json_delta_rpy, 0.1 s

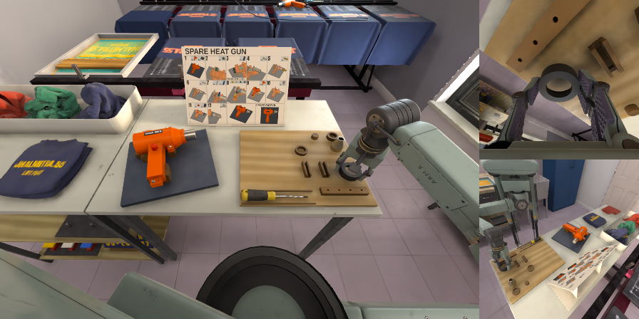R 696 -190 45, 21 -9 -97, 39 92 0, 60. Base. Head 20 50. Camera 228 26 536, 60 22 -77, 34 -94 0

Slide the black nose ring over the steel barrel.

{"arm": {"position": {"x": 0.0, "y": -0.1, "z": 10.7}, "grip": 0.44}}
